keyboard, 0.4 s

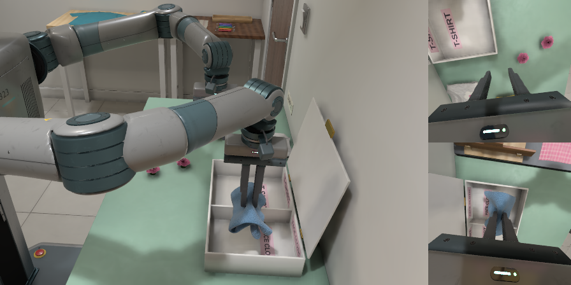R 103 570 651, 0 100 1, -100 0 6, 15. L 23 601 991, 0 100 0, -100 0 4, 50. Base. Camera 723, 2 54 84, 100 -4 0

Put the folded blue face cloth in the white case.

R> d35 f32 s1 x6
